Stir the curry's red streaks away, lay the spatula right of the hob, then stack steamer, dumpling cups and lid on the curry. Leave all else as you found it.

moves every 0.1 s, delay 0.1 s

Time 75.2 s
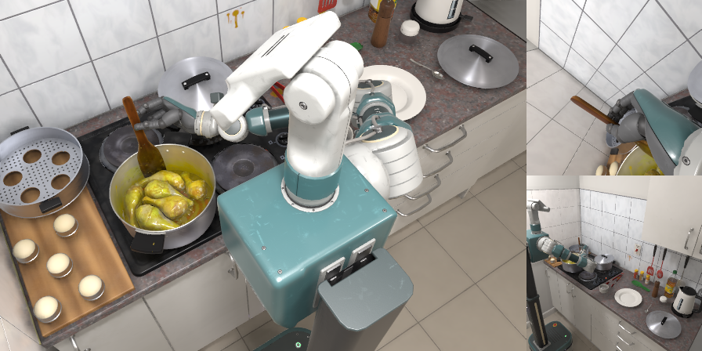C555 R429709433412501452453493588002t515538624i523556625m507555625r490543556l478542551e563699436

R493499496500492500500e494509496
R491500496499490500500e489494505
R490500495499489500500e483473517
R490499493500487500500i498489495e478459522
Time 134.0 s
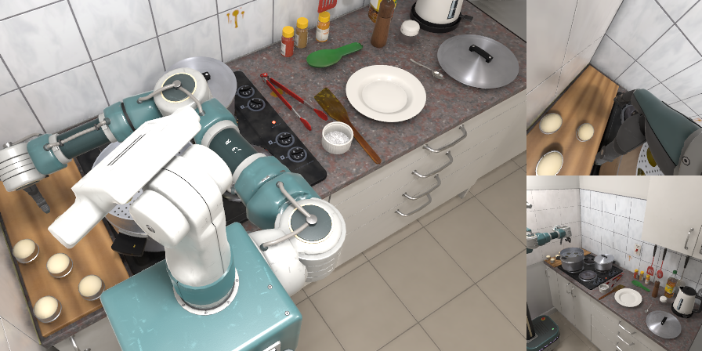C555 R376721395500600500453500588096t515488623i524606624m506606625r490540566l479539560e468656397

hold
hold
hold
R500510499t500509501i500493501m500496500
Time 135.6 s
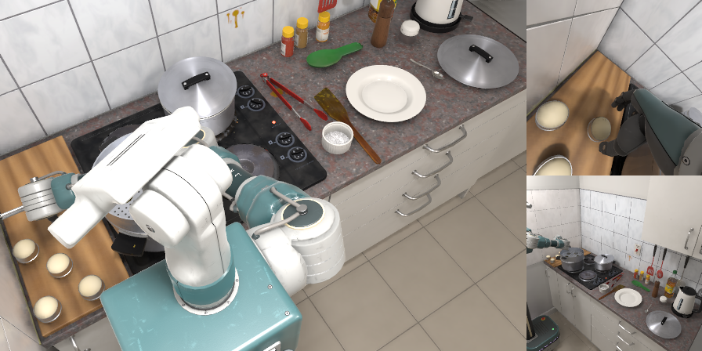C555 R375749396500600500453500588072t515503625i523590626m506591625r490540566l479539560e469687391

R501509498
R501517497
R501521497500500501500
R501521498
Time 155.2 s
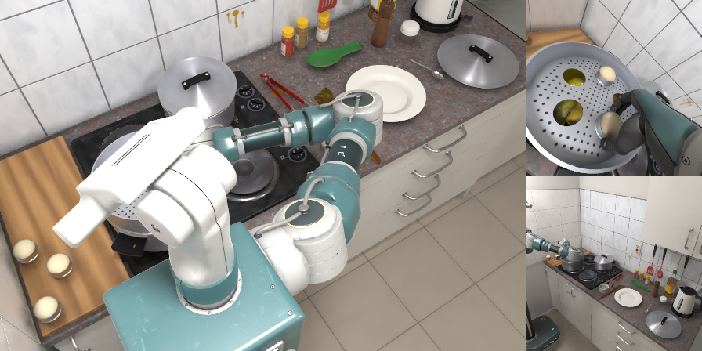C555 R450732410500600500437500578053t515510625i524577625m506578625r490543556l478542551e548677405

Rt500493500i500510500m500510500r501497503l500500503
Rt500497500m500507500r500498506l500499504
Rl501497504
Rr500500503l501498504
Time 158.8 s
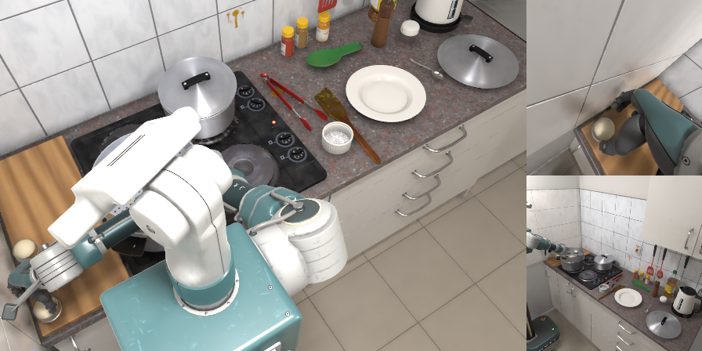C555 R378750342492598485412501548067t515505625i524587625m506587625r490540566l478539560e474701386

hold
R501499499
R501501499
R500508499
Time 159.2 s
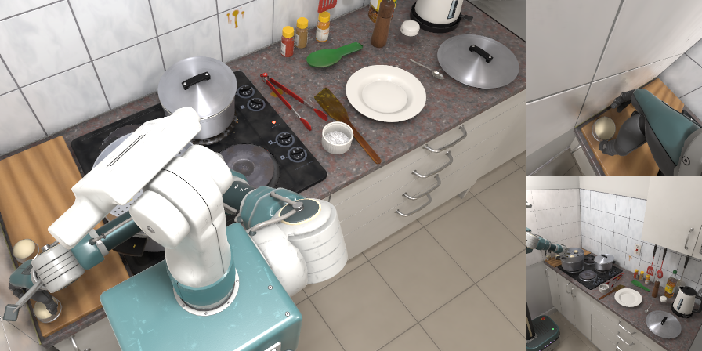C555 R378750342492598485412500548067t515505625i524587625m506587625r490540566l478539560e474701386

R500516500e505513493
R501519499e508520490
R501519499e507516491
R501517500
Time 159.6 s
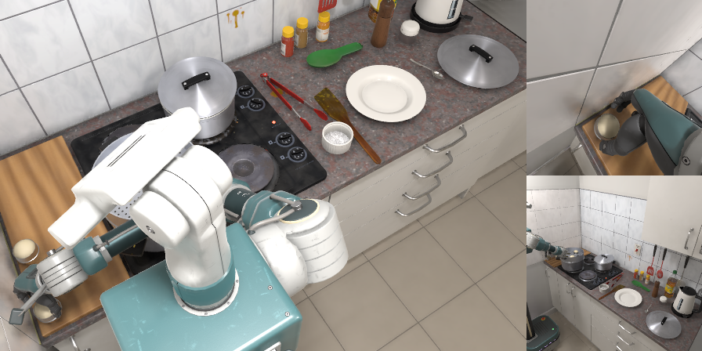C555 R378758342492598484412501548067t515505625i524587625m506587625r490540566l478539560e476707382

R500513499501499501500
R501508499
hold
R500500499
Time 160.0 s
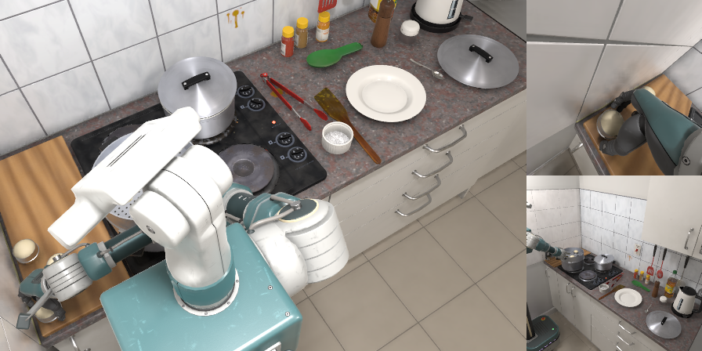C555 R378762342492599485412500547067t515505625i524587625m506587625r490540566l478539560e477709381

hold
Rt500502500i500498500m500497500
Rt500504500i500495500m500495500
Rm500495500
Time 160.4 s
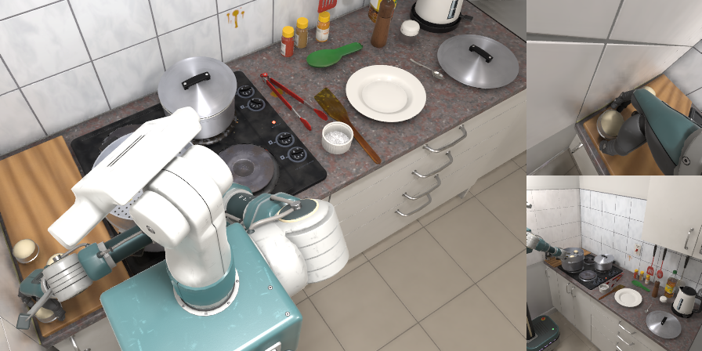C555 R378762342492599485412500547063t515507625i524585625m506585625r490540566l478539560e477709381

Rt500504500i500495500m500495500
Rt500504500i500495500m500495500
Rt500504500i500495500m500495500
Rt500504500i500495500m500495500
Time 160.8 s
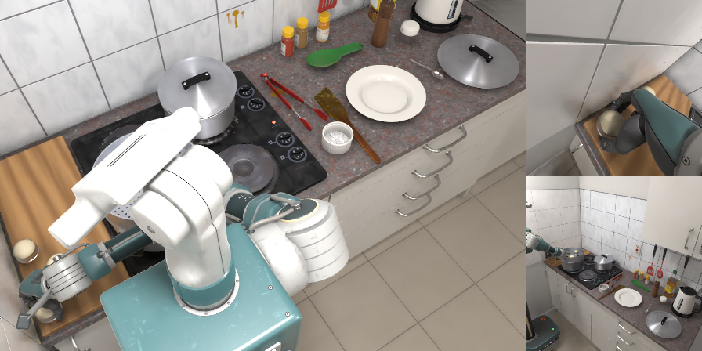C555 R378762342491599485412500548052t516512625i524578626m506579626r490540566l478539560e477709381

Rt499504500i500495500m500495500
Rt499500500i500499500m500499500
Rt500506499i499499499m500498499l501500499
Rt501511499i499497499m500496498r500500497l501500497
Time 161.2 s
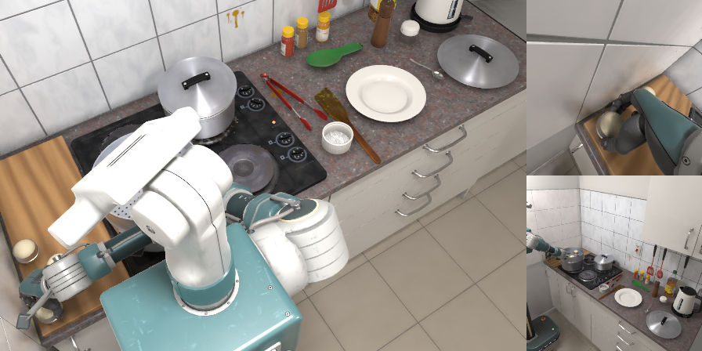C555 R378762342491599485412500548050t515512625i524577625m506577626r490540566l479539559e477709381

Rt501513498i499495499m500494498
Rt501511499r500500497l501500497
Rt501512499i500493500m500493499r500500497l501500497
hold
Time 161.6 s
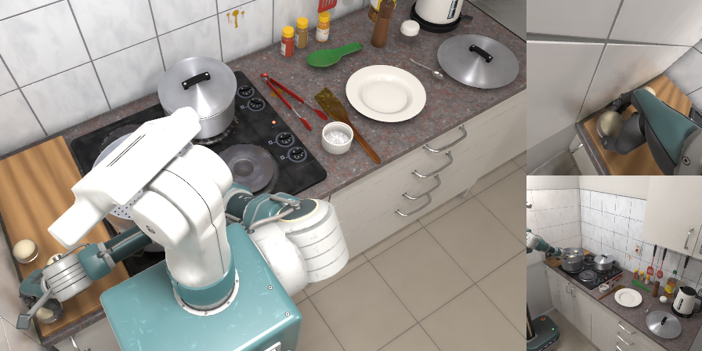C555 R378762342492599485412500548048t515514624i524576625m506577625r490540562l479539556e477709381

Rr500500497l500500498
hold
R501498499r500501497l500501498
R500488499
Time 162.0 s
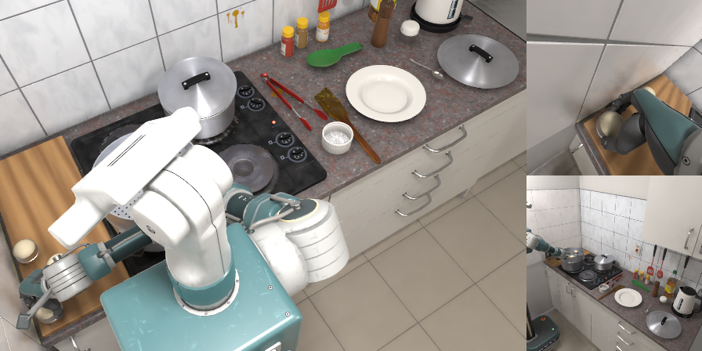C555 R378762342492599485412500548048t515513624i524576626m506576625r490540559l479540553e477709381

R500475499
R500462499r500501499l500501499
R500452499e492480512
R500447499500499500500e489476512
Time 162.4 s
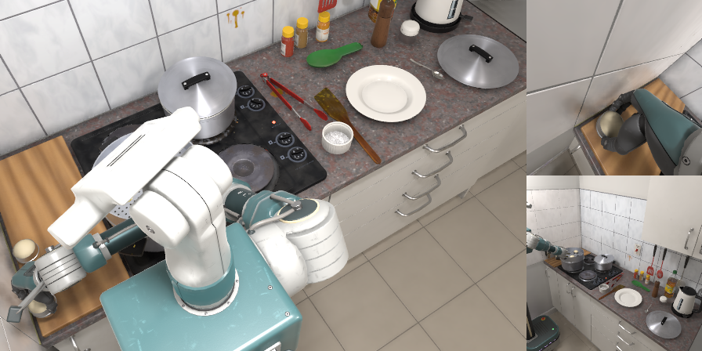C555 R378746342491599485412499548048t515513624i524576626m506576625r490541557l479541552e475703384

R500446499r499501499l500501499e488468514
R500446499e485453519
R501446500e487446520
R506449504500499499500r500502499e495446520
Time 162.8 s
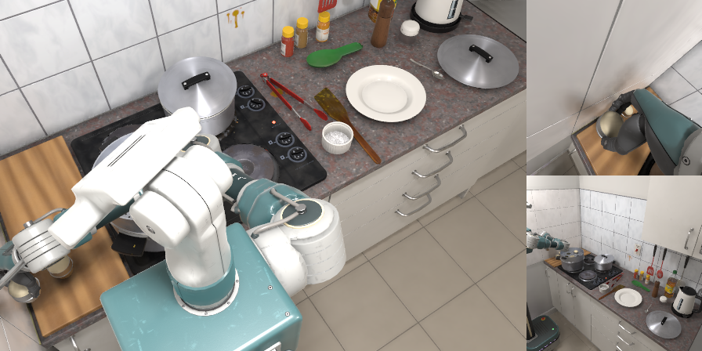C555 R378723342491599485412499547048t515513624i524576626m506576625r490542556l478542551e469685392

R513453510500498499500e506457520
R525466520500498500500e523476523
R534480528500498500500e537489526
R539491534500498500500e546500525
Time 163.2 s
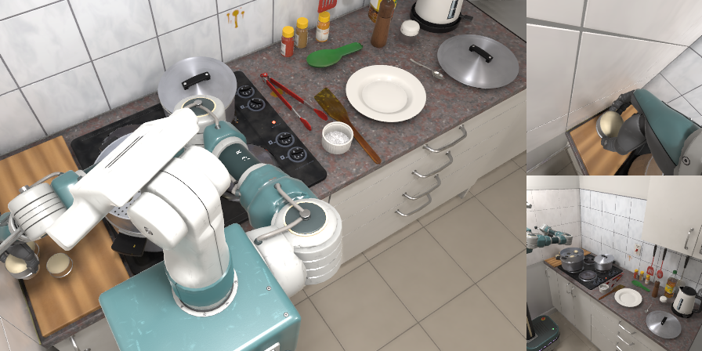C555 R388708350492599485410500544048t515513624i524576626m506576625r490543556l478542551e478672402

R540497535499498500500e551509521
R541501533499497499500
R540501533
R539500533501498500500
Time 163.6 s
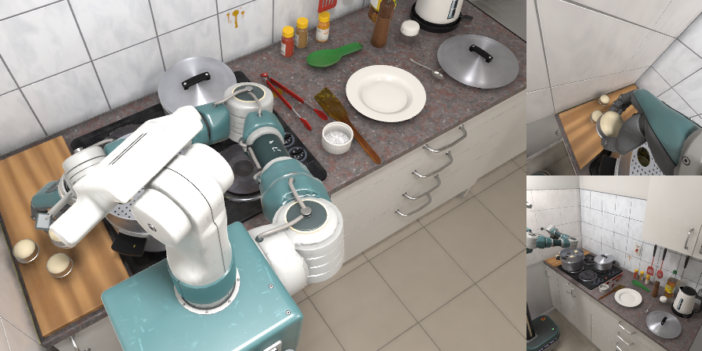C555 R405708366493598484409500541048t515513624i524576626m506576625r490543556l478542551e501675410

R539501533500497500500
R539500533
R538500533500498499500e556491501
R538501532500498499500
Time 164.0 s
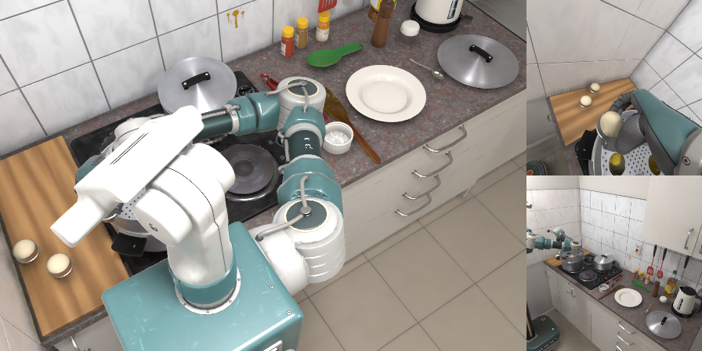C555 R423708382493598484408500538048t515513624i524576626m506576625r490543556l478542551e526673412

R536504531500498500500
R528514524500498500500
R519525516
R509527507
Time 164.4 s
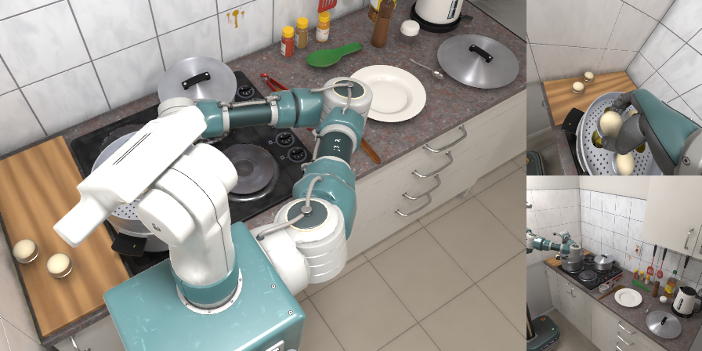C555 R436714393494598483407500536048t515513624i524576626m506576625r490543556l478542551e543674408

R502523501
R499512499
hold
R500499498
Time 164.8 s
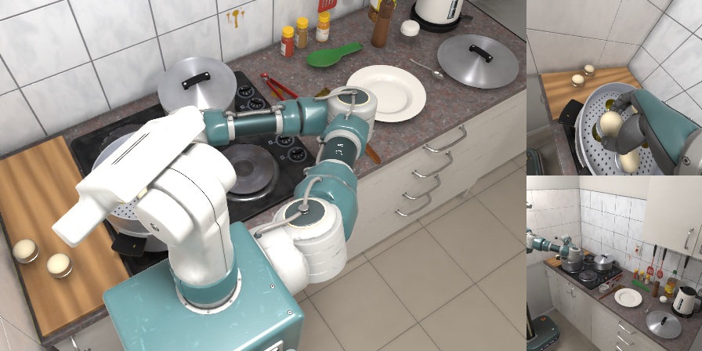C555 R436721394494598483407500536048t515513624i524576626m506576625r490543556l478542551e545677407

Rt502513499i499494499
hold
hold
R499500498
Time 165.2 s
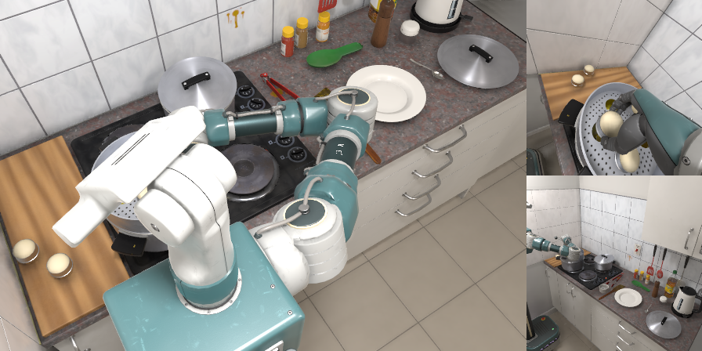C555 R437721394494598483407500536048t516513625i524576626m506576625r490543556l478542551e545677407

hold
R499499498
R499499498
hold
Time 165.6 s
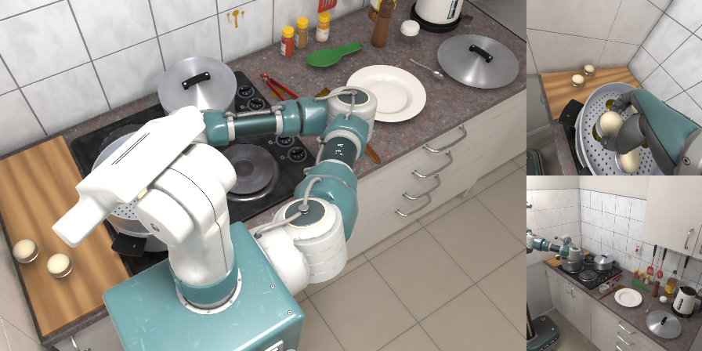C555 R436721394494598483407500536048t516513625i524576626m506576625r490543556l478542551e545677407

hold
R499507498
R499513498501499500500
R499514499
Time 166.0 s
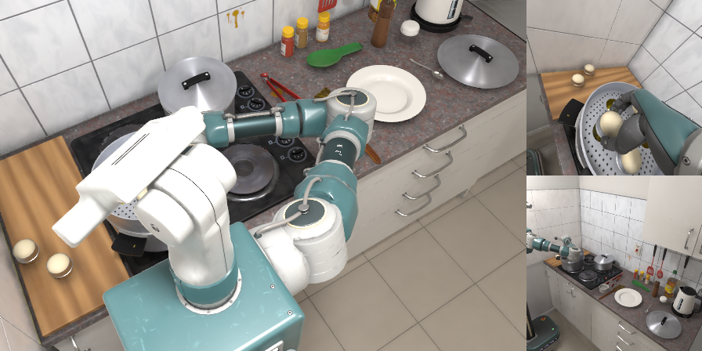C555 R436724394494598484406500535048t516513625i524576626m506576625r490543556l478542551e544678407

R499513499
R499511498
R500510498
R500510498t500512499
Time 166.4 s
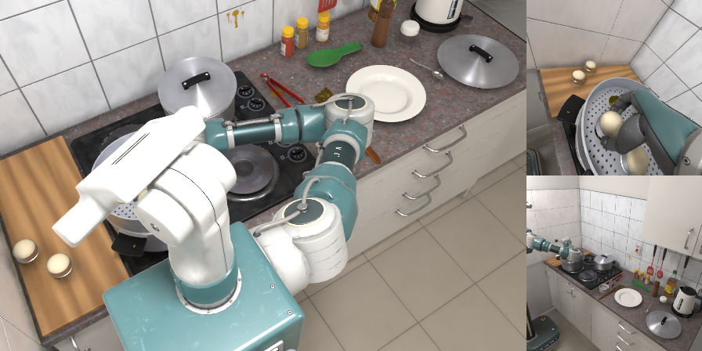C555 R436729394494599484406500535048t516513625i524576626m506576625r490543556l478542551e545681406

R500509499
R499505498
R499502498
hold
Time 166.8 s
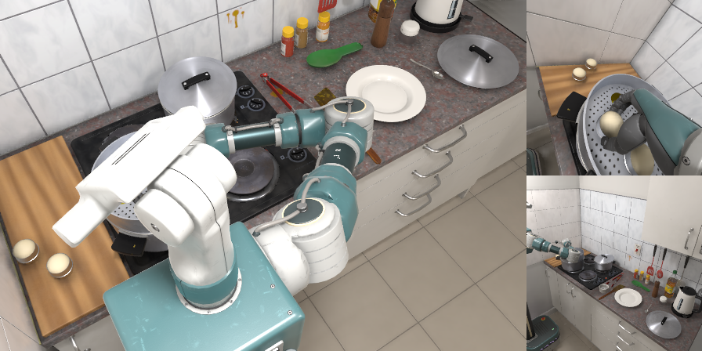C555 R436732394494599484406500535048t516513625i524575626m506576625r490543556l478542551e545682405

hold
Rt500510499i500496499m500496499
Rt500503500i500499500m500499500
Rt500499500i500501500m500501500
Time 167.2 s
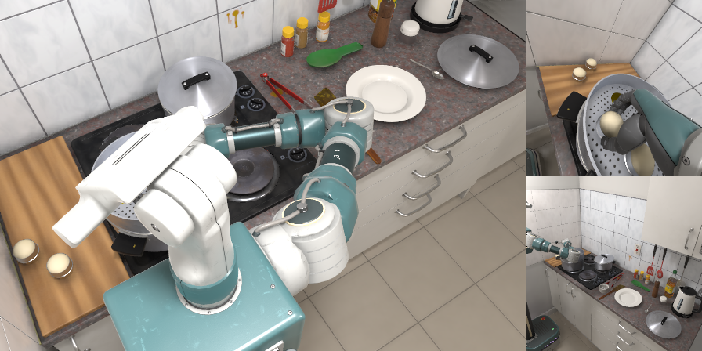C555 R436732394494599484406500535049t516512625i524576625m506576626r490543556l478542551e545682405

Rt500499500i500501500m500501500
Rt500498500i500502500m500502500
Rt500498500i500503500m500503500
Rt500495500i500507500m500507500r500499501l500499501
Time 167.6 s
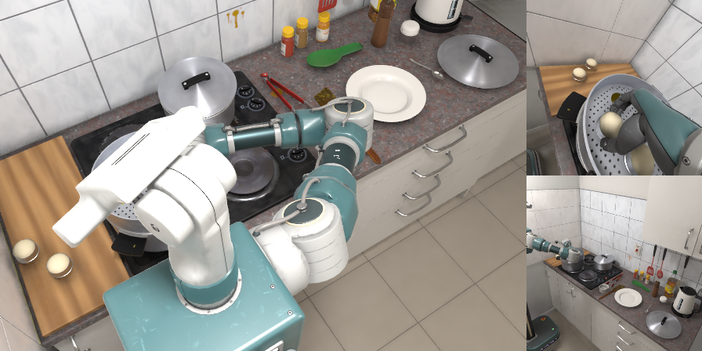C555 R436732394494599484406500535054t516510625i524578626m506579626r490543556l478542551e544682405

Rt500494500i500510500m500509500r500499502
Rt500497500r500498506l501498505
Rr500499504l501499504
Rr500499507l501499506
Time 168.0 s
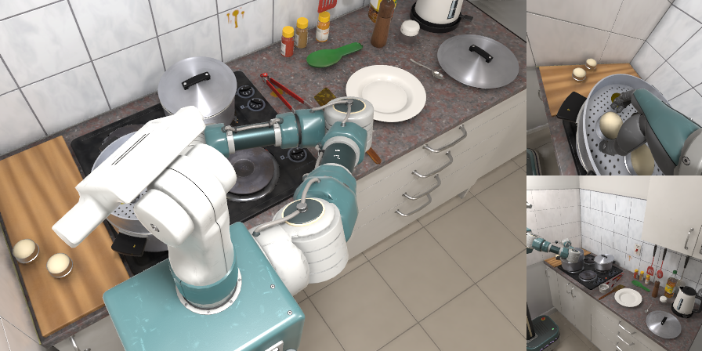C555 R436732394494599484406500535067t516505625i524588626m506587626r490541561l479540555e544682405

Rr500499505
R500498498r500499503l500499503
R500488498r500500502e501492502
R499476498r500500501l500500501e501487504
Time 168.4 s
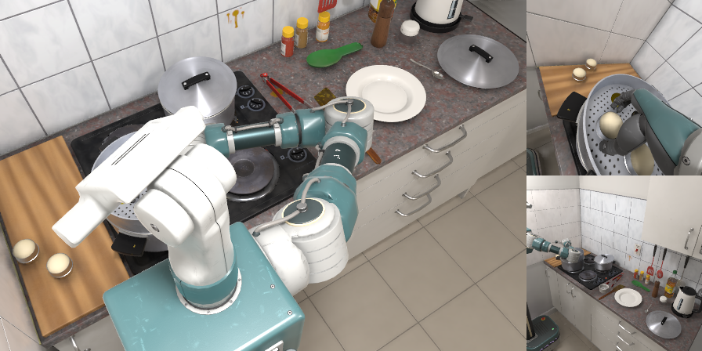C555 R436730394494599484406500535067t515505625i524588626m506587626r490540565l479539559e545681406

R498466498e498484505
R494461495500501500500e493482507
R480466490501504499500e474488510
R466477483503506498500
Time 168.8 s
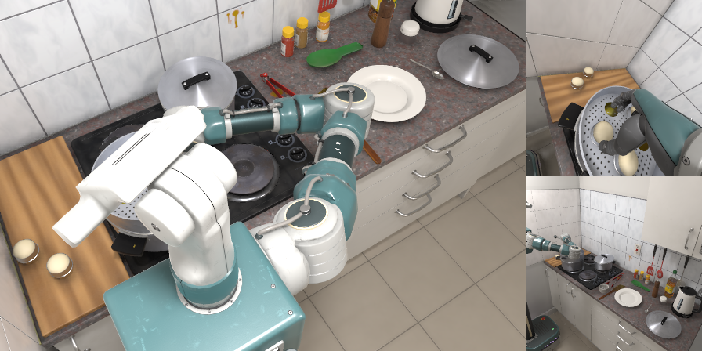C555 R433715392494599485407500538067t515505625i524588626m506587626r490540566l479539560e539674409

R455489479504507498500
R452497477504509498500
R451500477504509498500e436501500
R452501477504509498500e435499494
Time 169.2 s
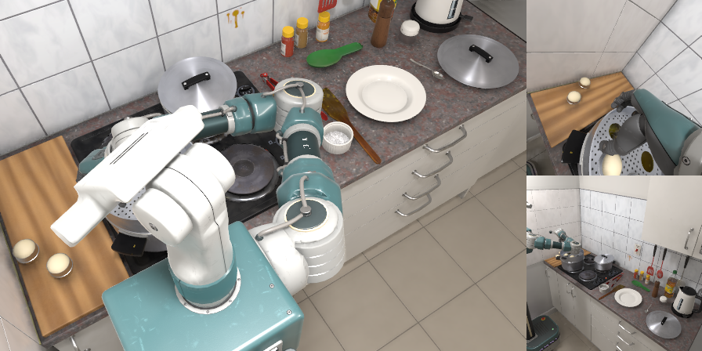C555 R412712383496599491413501549067t516505625i524588626m506587626r490540566l479539560e511675411

R452501477504509498500e435499488
R452501476504509498500e437498483
R452504477504509498500e440498478
R454510478504509498500e447501475
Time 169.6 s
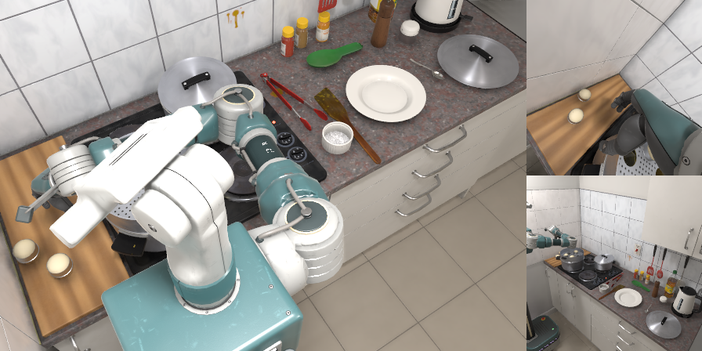C555 R391713374499600497420501560067t516505625i524588626m506587626r490540566l479539560e484674404

R463523482503507499500e459508475
R474535487502505500500e474516479
R486543493e488521485
R496547497e499523491
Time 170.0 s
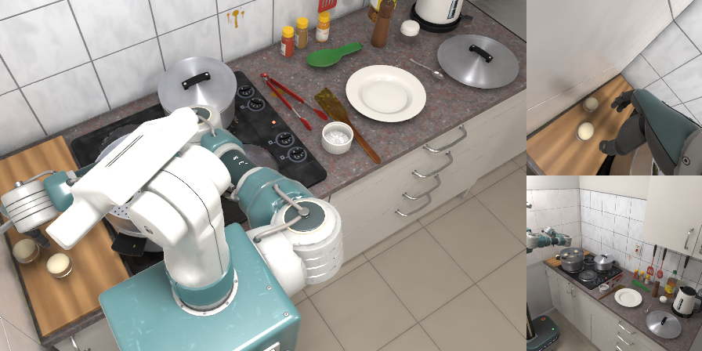C555 R379727368500600500425500566067t516505625i524588626m506587626r490540566l479539560e471680395

R501547500500500500500
R502545500
R501536499
R500525498
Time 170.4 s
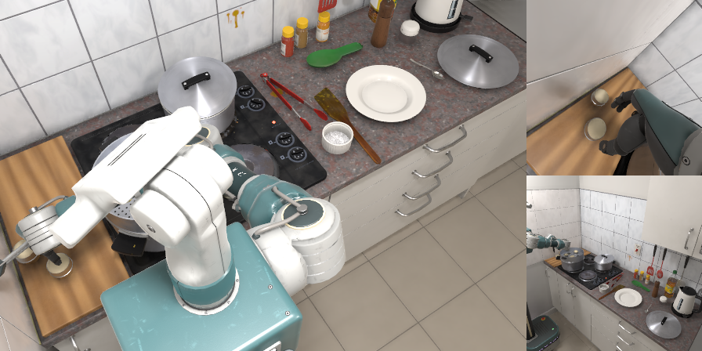C555 R379746368500600500425501566067t516505625i524588626m506587626r490540566l479539560e472689392

R500513499
hold
hold
hold
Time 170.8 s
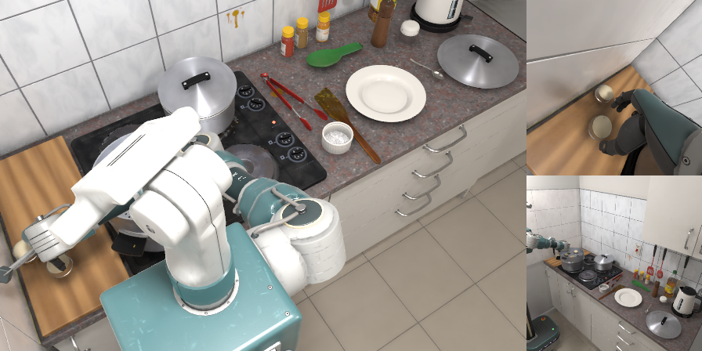C555 R379749368500600500425500566067t516505625i524588626m506587626r490540566l479539560e472691391

hold
hold
R501499499
hold
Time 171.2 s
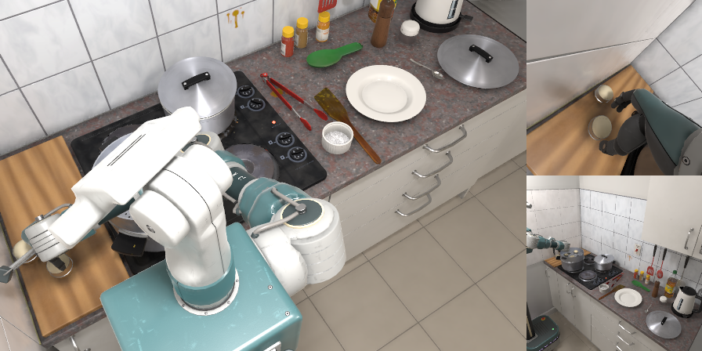C555 R379749368500600500425500566067t516505625i524588626m506587626r490540566l479539560e472691391

hold
hold
R500509499
R500518499
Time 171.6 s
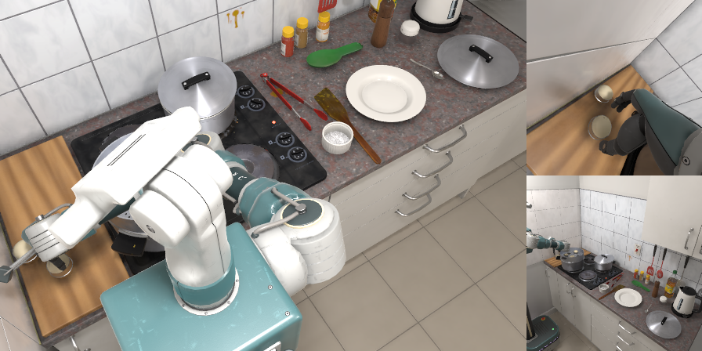C555 R379751368500600500425500566067t516505625i524588626m506587626r490540566l479539560e472692391

R500522499e503520490
R500521499e505525487
R500519499e505523488
R500515499501500501500e503515491
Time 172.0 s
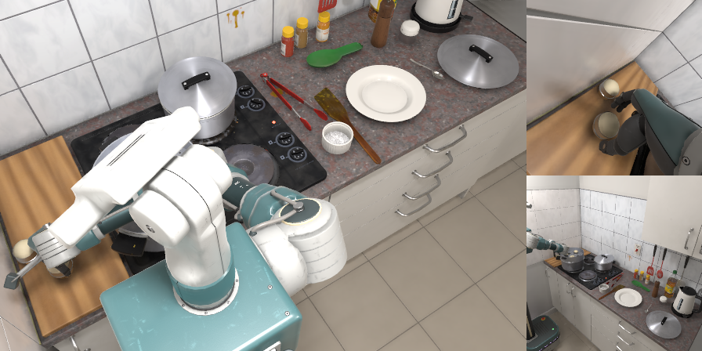C555 R379760368500600500425501566067t516505625i524588626m506587626r490540566l479539560e474701386

R501508499
hold
hold
R500500499t499504500i500496500m500495500
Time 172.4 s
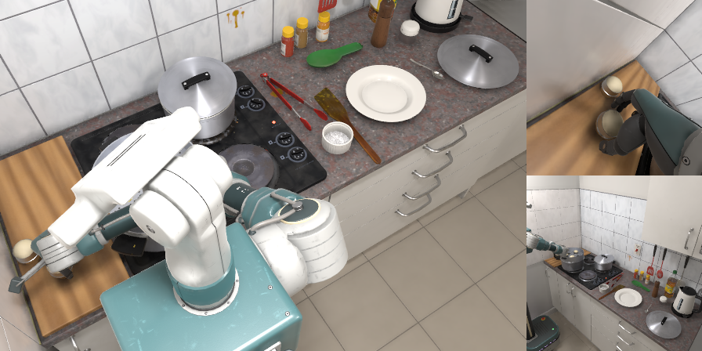C555 R379762368500600500425500566067t516505625i524588626m506587626r490540566l479539560e475703385

hold
Ri500496500m500495500
Rt500503500i500495500m500495500
Rt500503500m500494500
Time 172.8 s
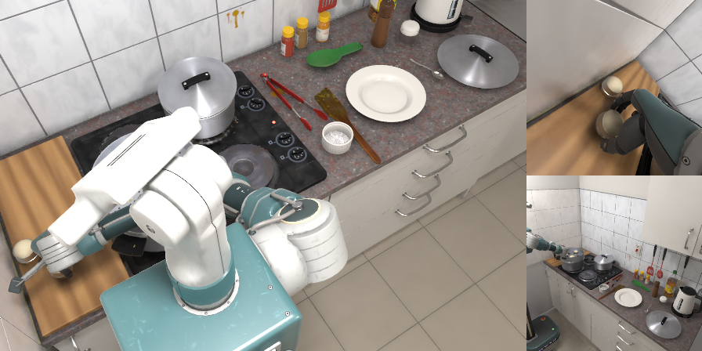C555 R379762368500600500425499566057t515509625i524583626m506581626r490540566l479539560e475703385

Rt500503500i500495500m500494500
Rt500503500i500495500m500494500
Rt500504500i500495500m500499500
Rt500499500i500494500
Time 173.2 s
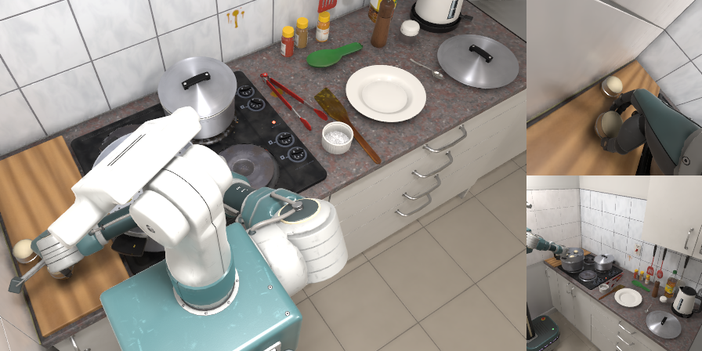C555 R379762368500600500425499566050t515511625i524576626m506576626r490540566l479539560e475703385

Ri500497500m500500499
Rt500504500m500496499
Rt501511499i499497499m500494499r500500497l500500498
Rt501514499i499496499m500493499l501500497
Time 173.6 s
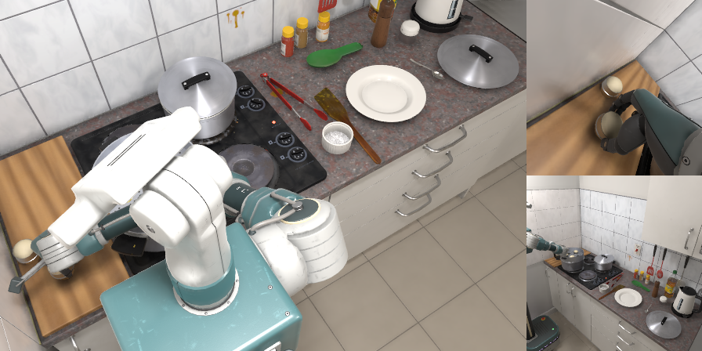C555 R379762368500600500425499566049t515511625i524575626m506575625r490540565l478539559e475703385

Rr500500497
Rt501513498i499494499m500493498r500500497l501501497
Rr500500497
Rr500500497l500500498
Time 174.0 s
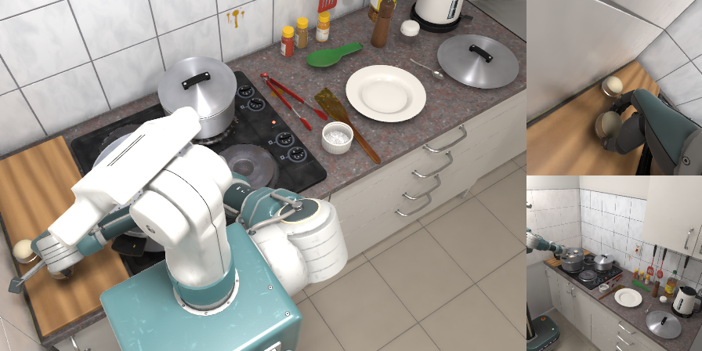C555 R379762368500600500425499566048t515512624i524575625m506575625r490540561l479540555e475703385

Rr500500497l500500498
hold
R500493499t500513499i500494499r500501498l500501498
R500482499500501500500
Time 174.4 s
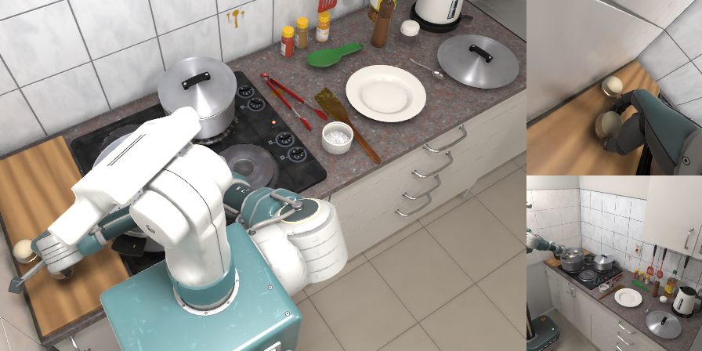C555 R379761368500600500425499566048t515512624i524575625m506575625r490540558l479540553e475702385

R500469499
R501458499r499501499l500501499
R501451499500501500500e494478511
R500448499e491473511
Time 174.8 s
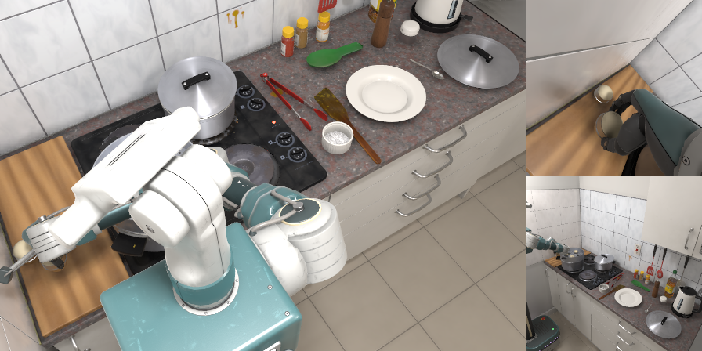C555 R379744369499600500426499568048t515512624i524574625m507575625r490542557l478541552e474696389

R499447499500501499500r500501499e490464513
R500447498500501499500e489456514
R502447500500501500500e492455513
R507449503500502500500e498464511
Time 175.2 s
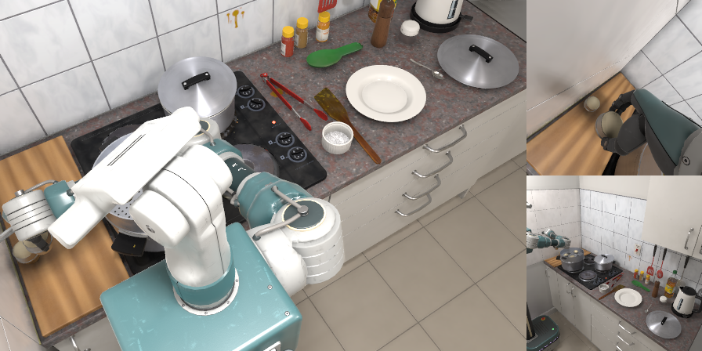C555 R379722369500600500427500569048t515512624i524574625m507575625r490542556l478542551e470679395

R516457512500504500500e509476513
R527471521500505499500e522487518
R536484529500505499500e532493521
R540493532500506500500
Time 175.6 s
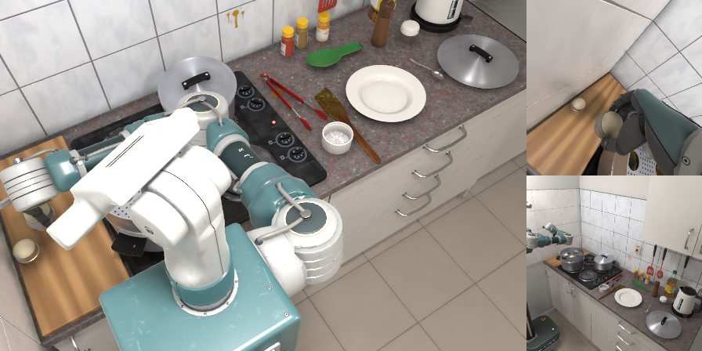C555 R389708377500600500432500573048t515512624i524574625m507575625r490542556l478542551e478671402

R541499532500506500500
R540501531500506500500
R539501531500506499500
R538503531500506499500e542499511
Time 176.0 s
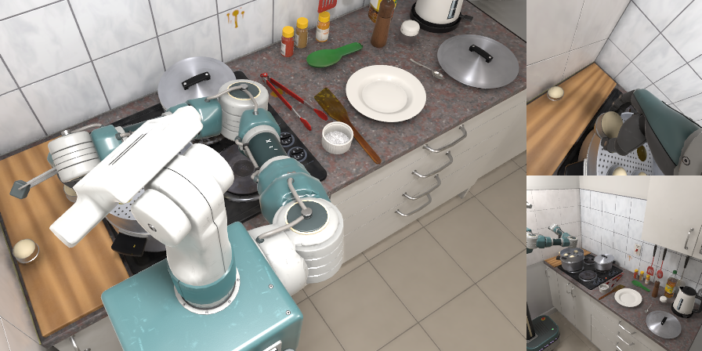C555 R407708392500600500439500579048t515512624i524574625m507575625r490542556l478542551e497673409

R533510526500505499500
R523520518500504500500
R513526509
R504525502e509518496
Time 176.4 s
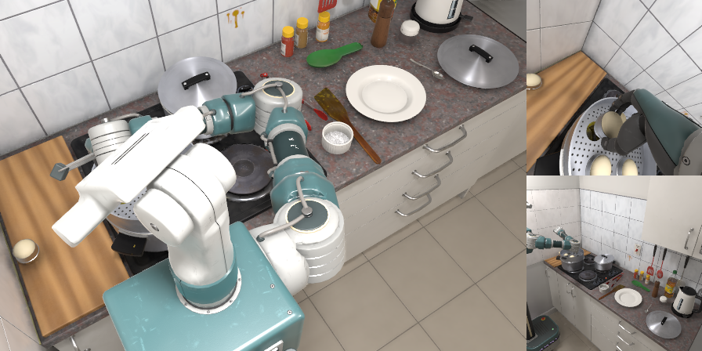C555 R418716401500600500444500583048t515512624i524574625m507575625r490542556l478542551e510676411

R500517499
R499508499
R500501499
hold
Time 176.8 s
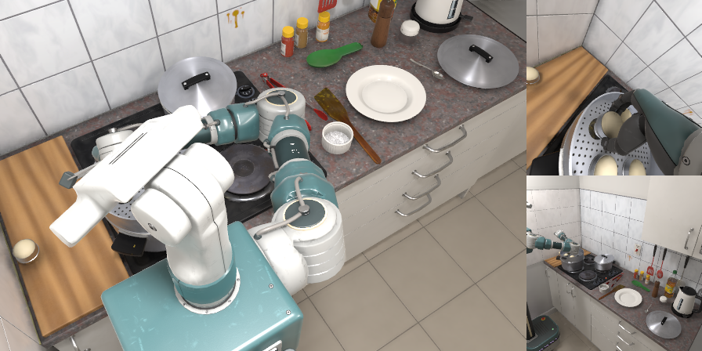C555 R418721402500600500444500583048t515512624i524574625m507575625r490542556l478542551e511680410

hold
hold
hold
R499499498
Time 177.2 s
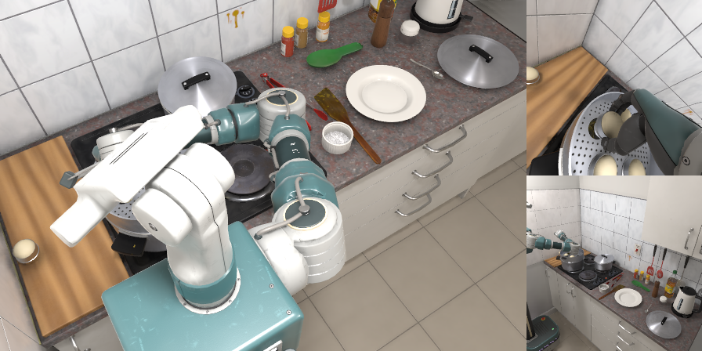C555 R418721402500600500444500583048t515512624i524574625m507575625r490542556l478542551e511680410

hold
R499499498
hold
hold
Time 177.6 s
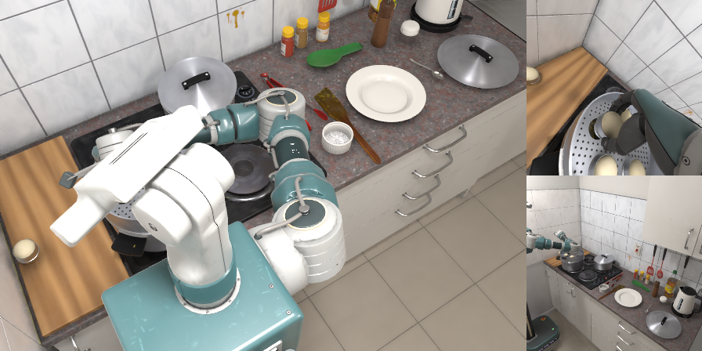C555 R418721401500600500444500583048t515512624i524574625m507575625r490542556l478542551e511680410

R499507499
R498514500
R498515499
R499513499
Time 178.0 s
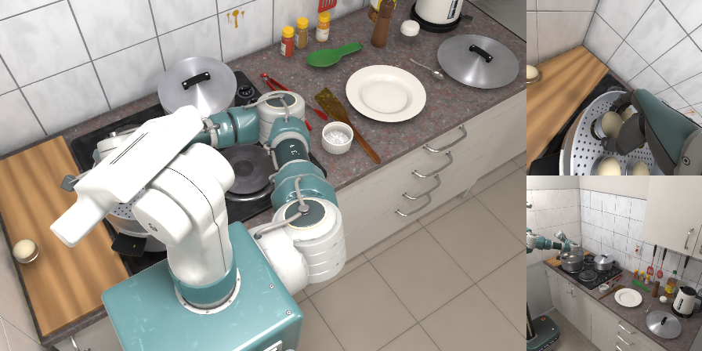C555 R417725402500600500444500583048t515512624i524574625m507575625r490542556l478542551e511682409

R500512499t502513499m499492498r500501499
R500511498
R500510498
R499509498
